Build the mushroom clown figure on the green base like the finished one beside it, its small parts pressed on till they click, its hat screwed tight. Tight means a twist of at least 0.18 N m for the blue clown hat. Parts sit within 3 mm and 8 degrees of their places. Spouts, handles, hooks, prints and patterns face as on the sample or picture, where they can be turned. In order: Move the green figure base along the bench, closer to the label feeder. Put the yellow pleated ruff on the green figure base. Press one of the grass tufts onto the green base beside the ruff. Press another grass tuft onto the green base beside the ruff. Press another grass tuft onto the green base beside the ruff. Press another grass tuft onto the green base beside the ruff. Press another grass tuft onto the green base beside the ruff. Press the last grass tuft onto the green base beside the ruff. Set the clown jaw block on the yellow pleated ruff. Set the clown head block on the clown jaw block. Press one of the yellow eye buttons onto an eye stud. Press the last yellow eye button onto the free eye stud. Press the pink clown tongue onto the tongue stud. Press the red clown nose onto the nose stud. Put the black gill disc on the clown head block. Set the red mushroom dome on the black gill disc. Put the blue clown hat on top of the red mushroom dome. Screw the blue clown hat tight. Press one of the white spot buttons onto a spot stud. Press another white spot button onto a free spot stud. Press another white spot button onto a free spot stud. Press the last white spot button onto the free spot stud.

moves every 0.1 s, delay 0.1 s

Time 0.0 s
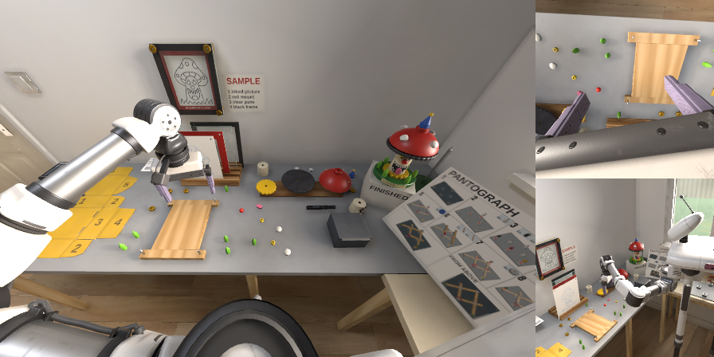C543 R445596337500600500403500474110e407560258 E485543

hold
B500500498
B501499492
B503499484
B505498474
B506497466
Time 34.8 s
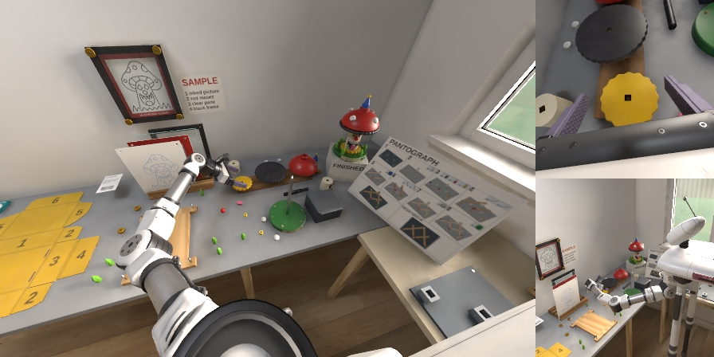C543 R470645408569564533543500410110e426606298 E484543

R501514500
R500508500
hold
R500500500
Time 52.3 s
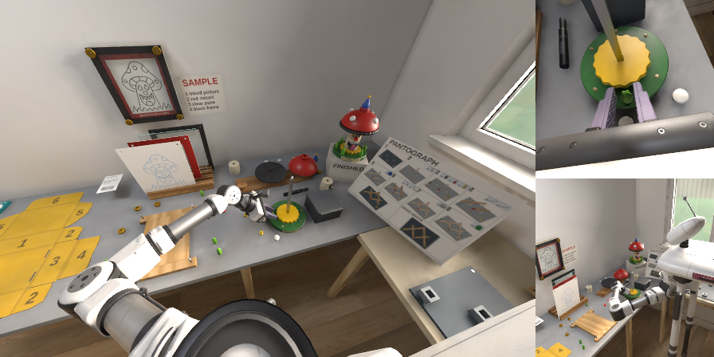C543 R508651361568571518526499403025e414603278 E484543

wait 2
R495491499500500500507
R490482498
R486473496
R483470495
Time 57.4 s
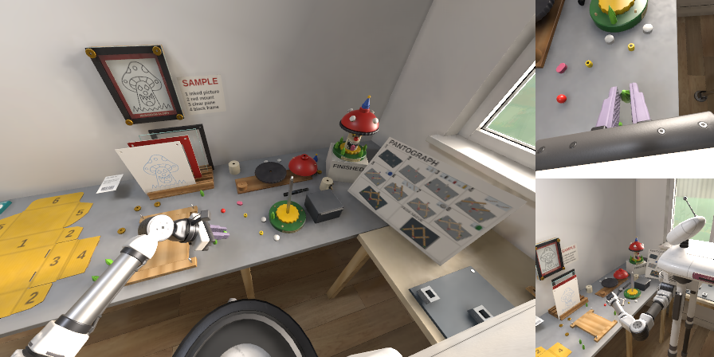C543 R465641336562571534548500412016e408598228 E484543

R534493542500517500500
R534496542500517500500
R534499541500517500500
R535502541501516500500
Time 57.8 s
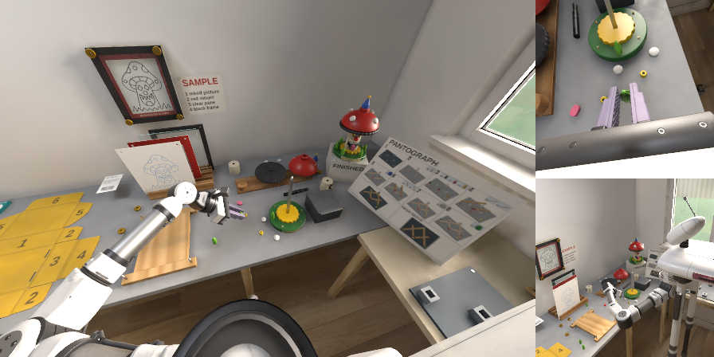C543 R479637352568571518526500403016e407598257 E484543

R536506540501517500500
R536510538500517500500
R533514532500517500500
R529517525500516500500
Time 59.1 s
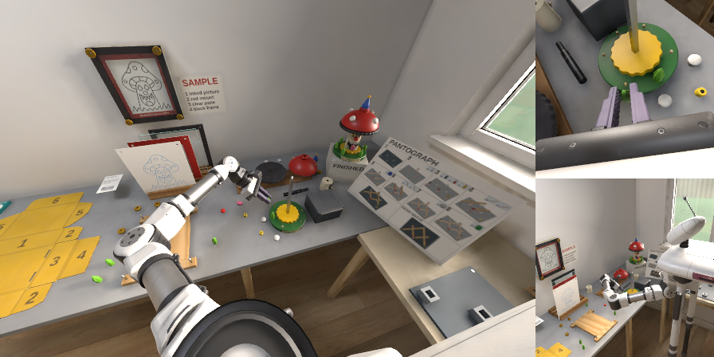C543 R503647375569571487482500402016e426601300 E484543

R518504497
R518504497
R513504497
R506505499
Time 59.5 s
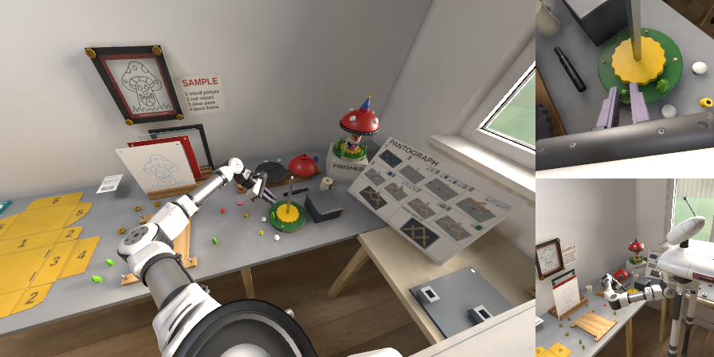C543 R509648374569571487482499402016e427602301 E484543

R501507499
R500507500
R500507500
R500508500
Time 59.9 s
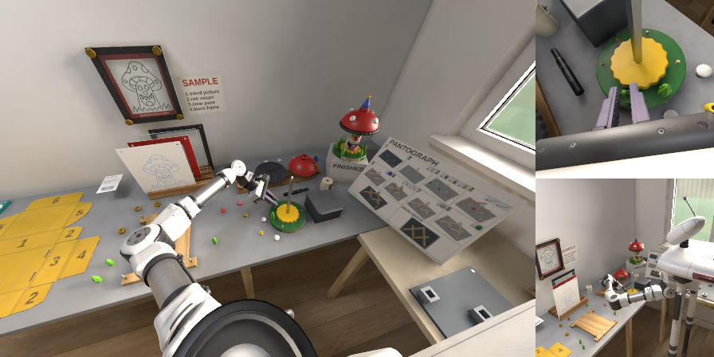C543 R510650374570571487482500402016e428604301 E484543

R499508500
R500508500
R500509500499500501500
R500509500
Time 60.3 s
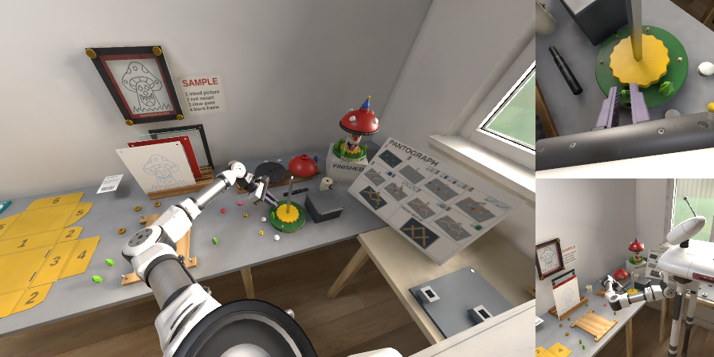C542 R510652374570570488482500402016e428605301 E484543

hold
hold
hold
R500508500
R500510500
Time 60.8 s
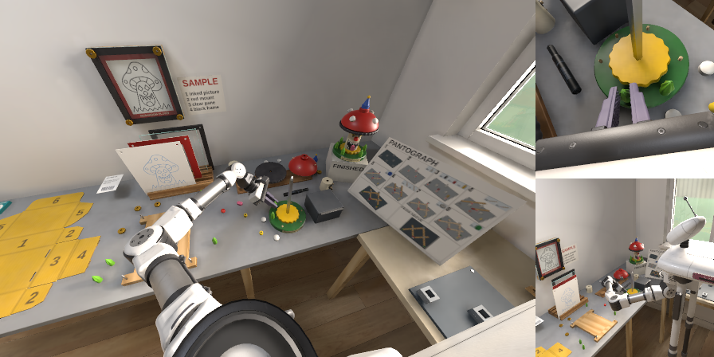C542 R510653374570570487482499402016e429605302 E484543

hold
hold
hold
hold
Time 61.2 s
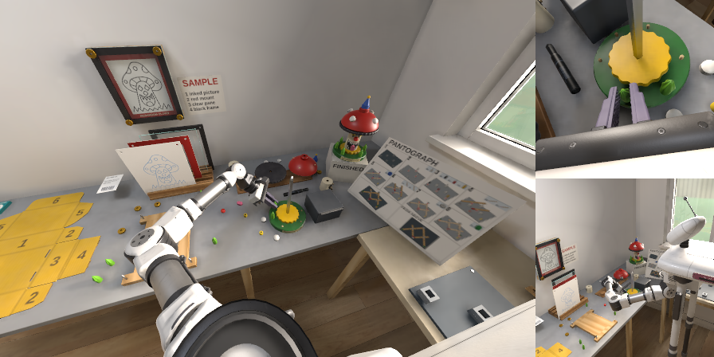C542 R510654374570570487482499402016e429606302 E484543

R500505499
R500502499
R500500499
R500498499
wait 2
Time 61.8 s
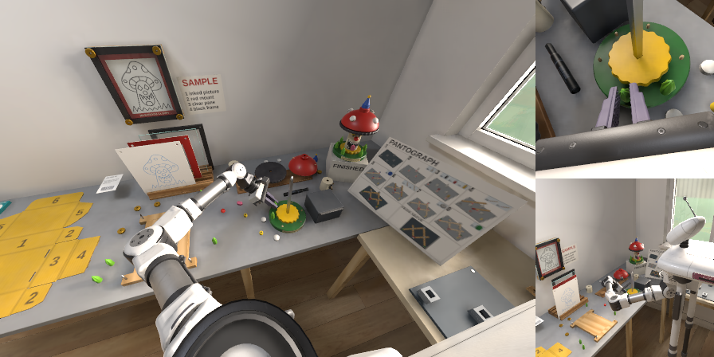C543 R510654374569571487482499402016e429605301 E484543

R500497499500500500510
R500497499500501500509
hold
hold
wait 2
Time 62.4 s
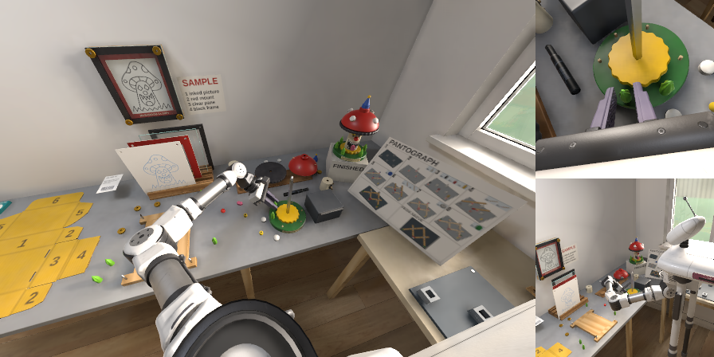C543 R511653374569571487482499402025e428605301 E484543

hold
hold
R495491501500500500507
R490482502
R485473503
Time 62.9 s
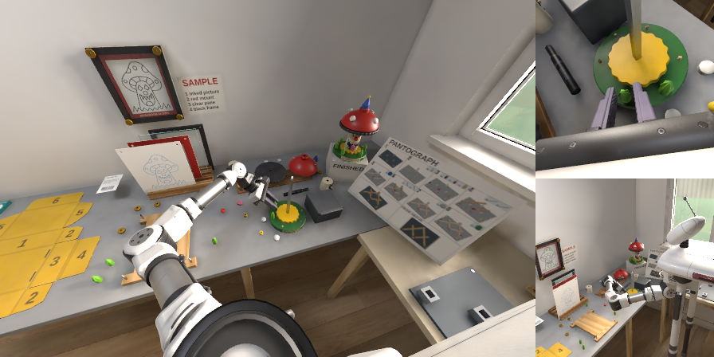C543 R510652374569571486482499402025e428604301 E484543

R483470503500499500500
R476467499500496500500
R470468494500493500500
R463473485500492500500
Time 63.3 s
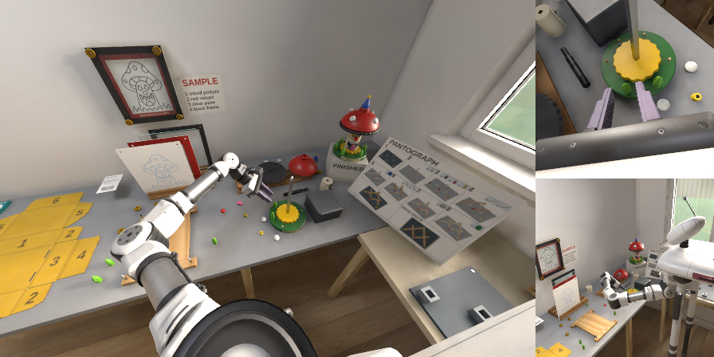C543 R503640374569571488484499401032e425599299 E484543

R459479478500491500500
R456486472500491500500
R456491469500491500500
R457495467500491499500
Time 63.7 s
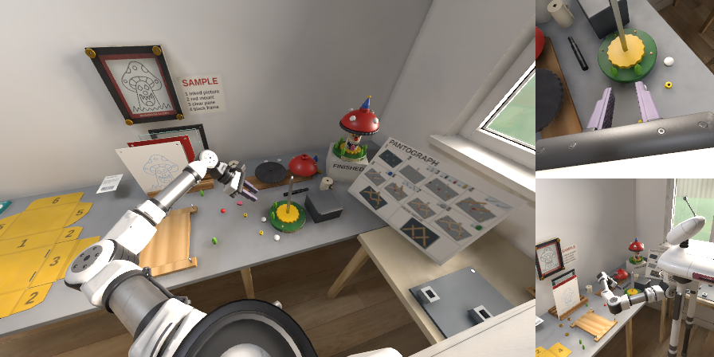C543 R489632368570571496494500400032e414595284 E484543

R457499466500491499500
R458502465499491500500
R458505465499491500500
R459509465500491500500
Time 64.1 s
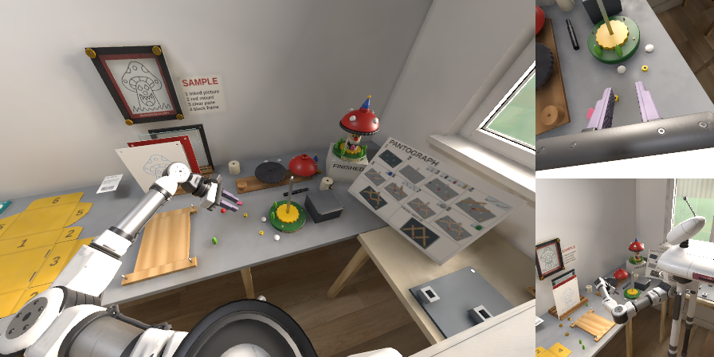C543 R472630355571571505507500400032e407596262 E484543

R461513466500491500500
R466517468500490500500
R471521472500490500500e504506456
R481522481500492500500e505508468
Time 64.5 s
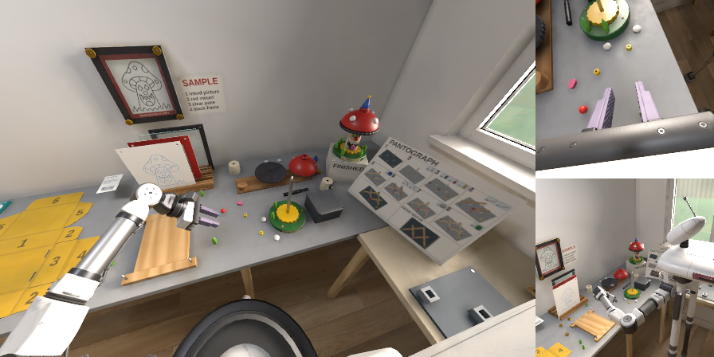C543 R454635340569571516522500402032e407600241 E484543

R491520490500494500500
R499513497
hold
hold
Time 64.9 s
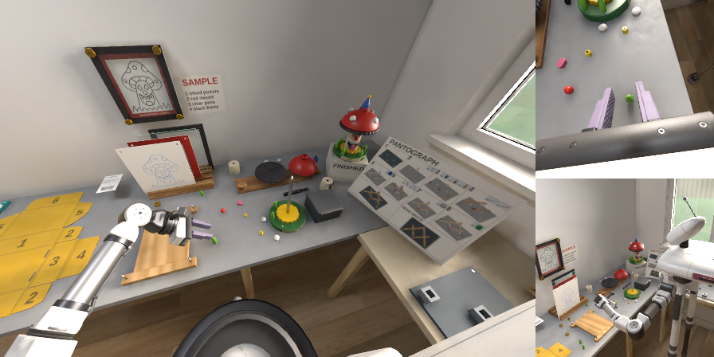C543 R449642335567570522531500405032e408603232 E484543

hold
R501509501
R502519501
R504528502
R504530502
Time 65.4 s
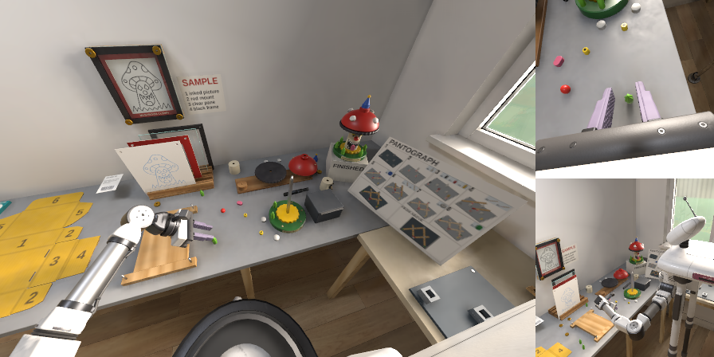C543 R450646335567571522531500405032e409604232 E484543

R504526501
R501519500
R500510500
hold
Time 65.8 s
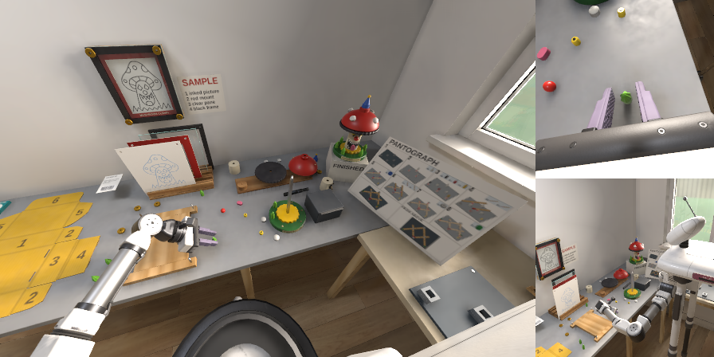C543 R451656336567570522531500405032e410609233 E484543

hold
hold
R500500500500500500468
hold
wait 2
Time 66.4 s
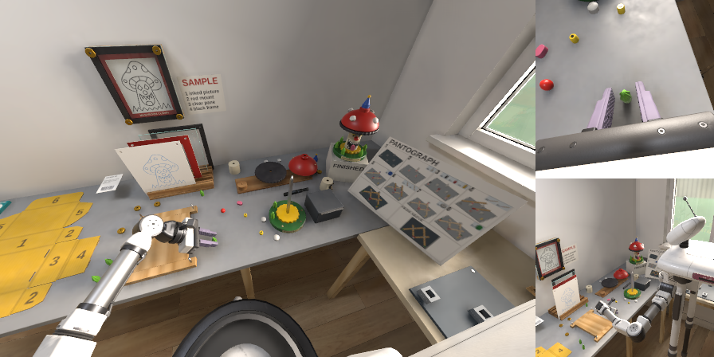C543 R451657336567571522531500405032e410610233 E484543

hold
hold
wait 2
R501490500
R503479500500499500500
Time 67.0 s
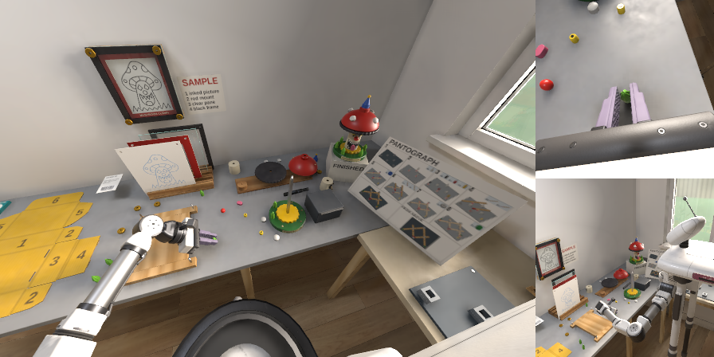C543 R451657336567571522531500405016e410610233 E484543

R511468502
R523465504500498500500
R537469507500497500500
R546477508500497500500
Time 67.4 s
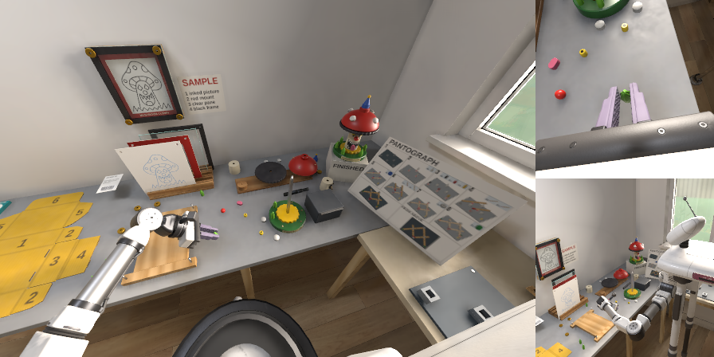C543 R454648336567571523532500405016e409605233 E484543

R551484509500497499500
R552490510500497500500
R554495510500497500500
R555498510500498500500
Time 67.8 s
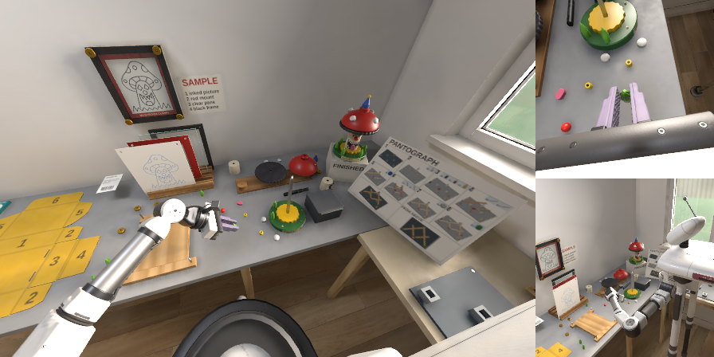C543 R474639340566571526537500407016e407601239 E484543

R554502509500497499500
R552506510
R549510510501497500500e504505536
R543514509
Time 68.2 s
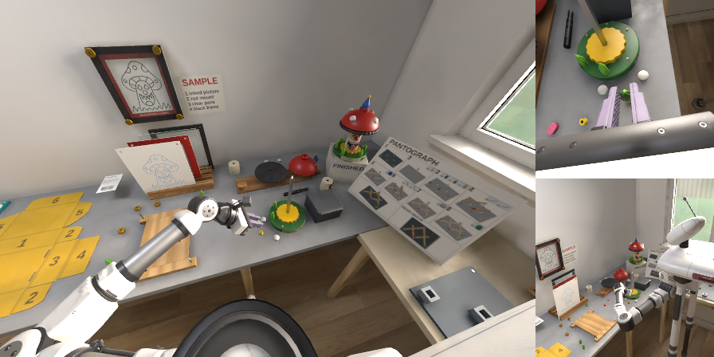C543 R496640343565571528540500408016e407600252 E484543

R531516507500497500500
R520515505
R509509503
hold
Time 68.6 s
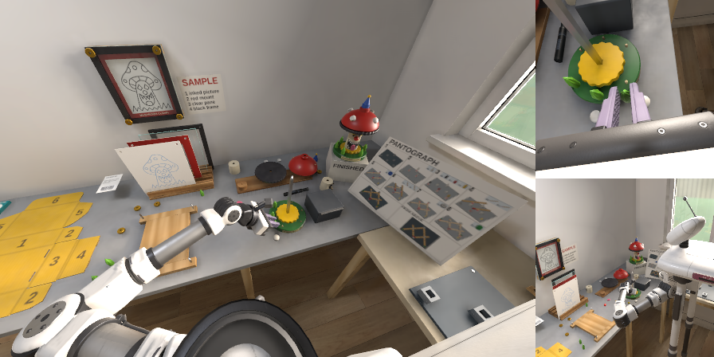C543 R509645346564571530542500409016e409603263 E484543

hold
R500500500
hold
R504501502
R511502506
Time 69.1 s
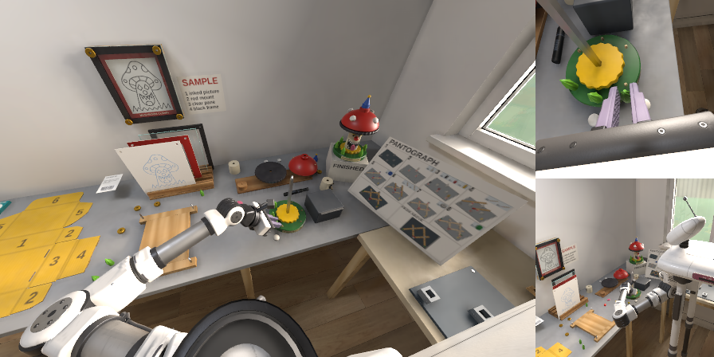C543 R511646346564571530543500410016e410604264 E484543

R516504508
R516504508
R511505505501500501500
R505505502
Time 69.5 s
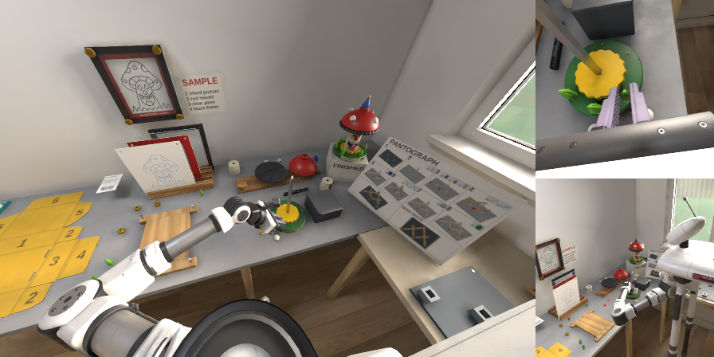C543 R516648349564571530543500410016e411605270 E484543

R501506501
R500507500
R500508500
R500508500
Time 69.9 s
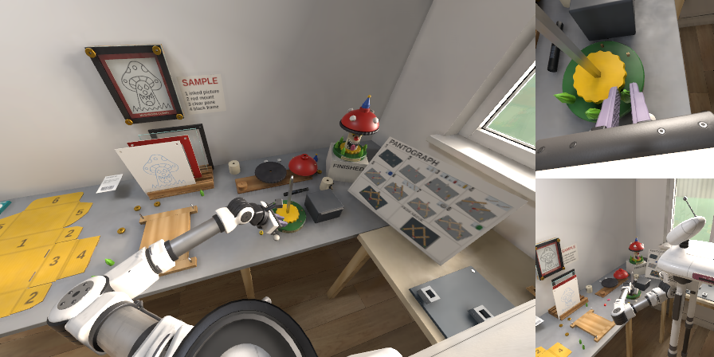C543 R517650350563571530543501410016e412606272 E484543

R499508500
R499509500
R500510500
R500510500
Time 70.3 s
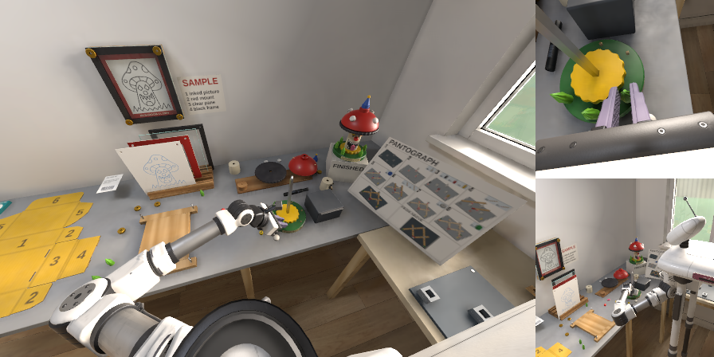C542 R517651350564570531543501410016e412607271 E484543

hold
hold
R500506500
R500503500
R500500500
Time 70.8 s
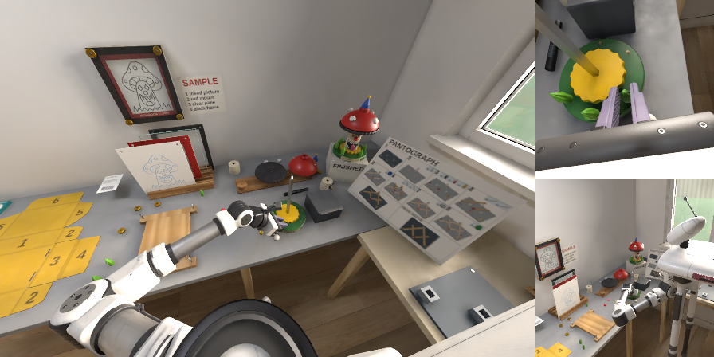C542 R517652350564570531543501410016e413607271 E484543

R500498500
hold
hold
R500497500500500499510
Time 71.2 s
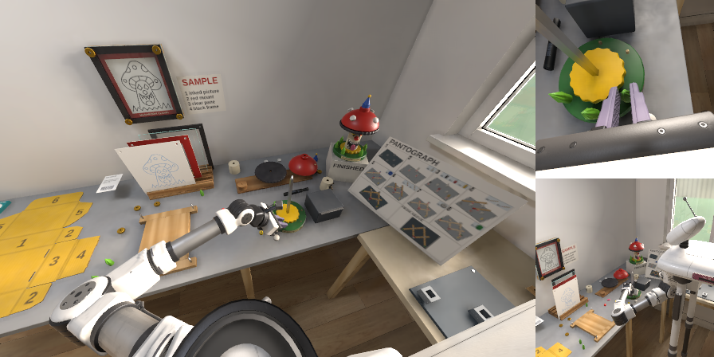C543 R517651350563571530543501410016e412606271 E484543

R500497500500500499509
hold
hold
R499500499
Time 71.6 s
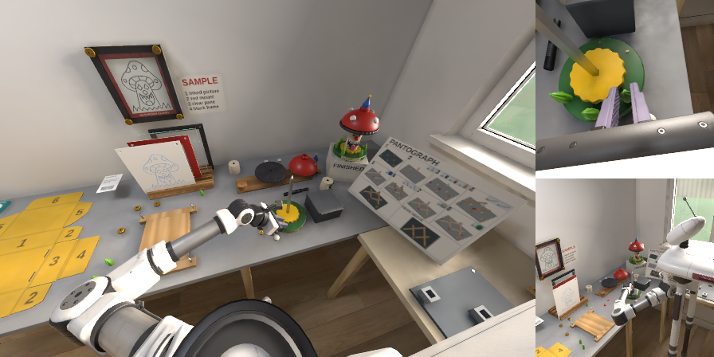C543 R517651350564571530543500410017e413606271 E484543

hold
hold
hold
R495491497500500500507
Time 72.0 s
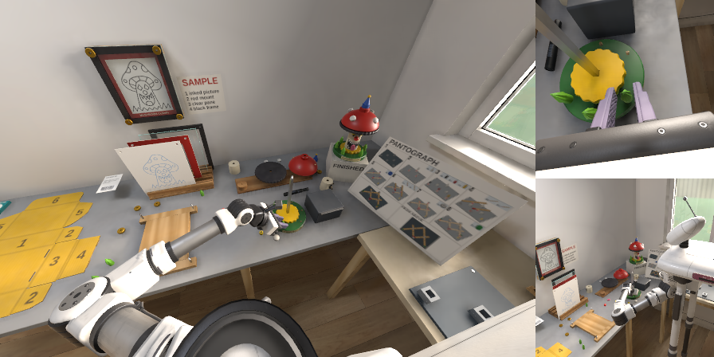C543 R517651350564571530543500410025e412606271 E484543

R490480495
R485470493500499500500
R483467494500498500500
R474467499500492500500
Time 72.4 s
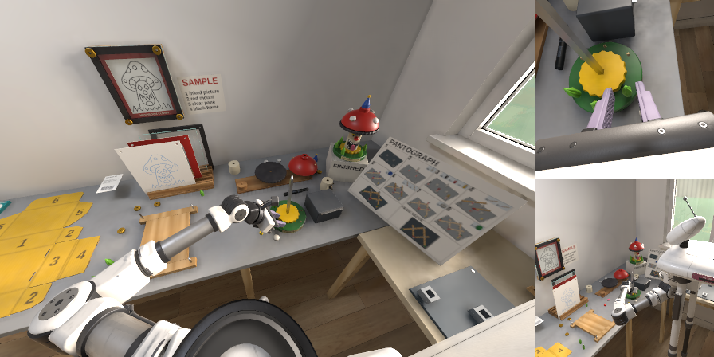C543 R514644348564571531543500410032e410602268 E484543

R465469505500486500500
R456475514500481500500e493487473
R449481521500480500500e495491475
R445487526500480500500e496494478
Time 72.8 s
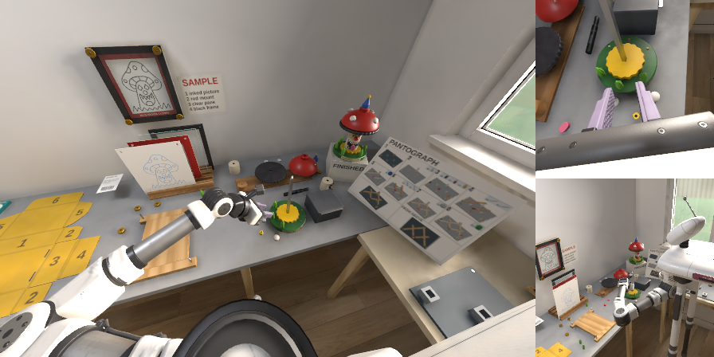C543 R498631351556571543560501420032e406595259 E484543

R444491527500481500500
R445495529500481500500
R445498530500481500500
R446500530500482500500
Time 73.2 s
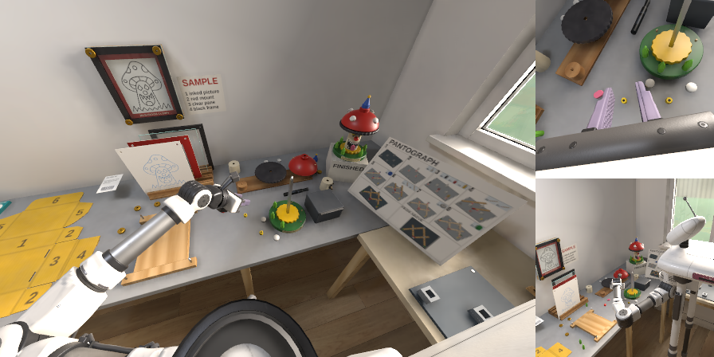C543 R476628362543571556579500439032e405593252 E484543

R445502530500482500500
R446505531500482500500
R446506532500482501500
R447508532501482501500
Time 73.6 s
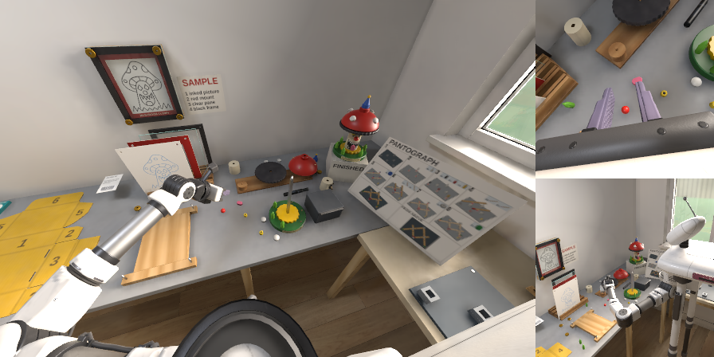C543 R455629375529571564592499460032e405593252 E484543

R448510532501481501500
R449514532500480500500
R451517531500480500500
R457520528500481501500
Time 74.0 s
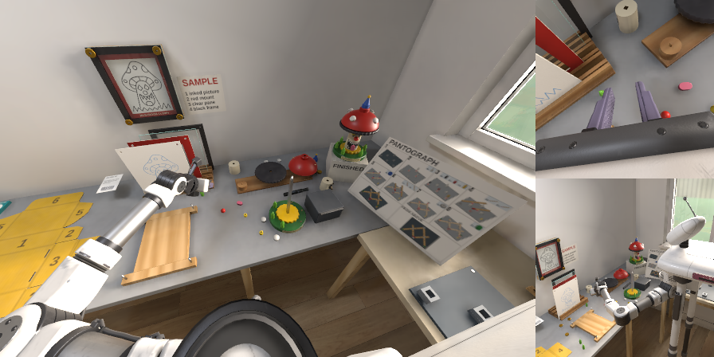C543 R434633388511571570599500485032e406594258 E484543

R466521524500482501500
R478519517500485500500
R488516511501489500500
R496510505501494501500
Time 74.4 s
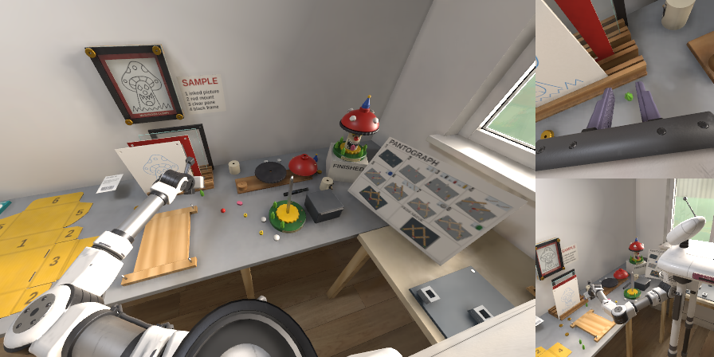C543 R422641396495571570600499508032e408597266 E484543

hold
R500500500
hold
hold
R500509502
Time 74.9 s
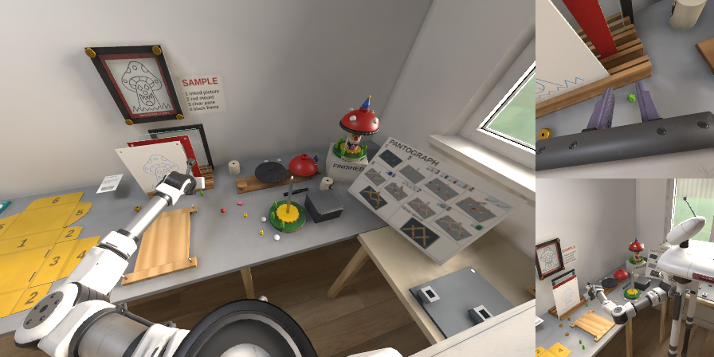C543 R421643397492570570599500511032e409599267 E484543

R501519504
R502529505
R502530505
R501526504
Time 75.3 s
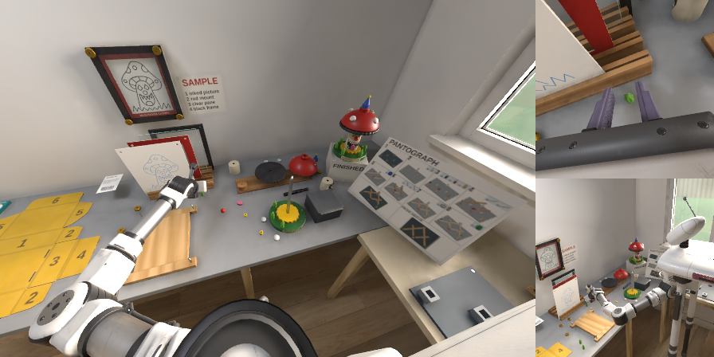C543 R421649399492571570599500511032e410603268 E484543

R500519501
R499510500
hold
R500500500
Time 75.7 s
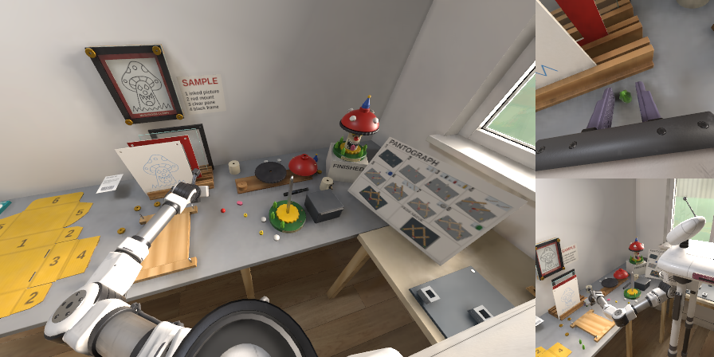C543 R421657400492570571599500511032e412607269 E484543

hold
hold
R500500500500500500468
hold
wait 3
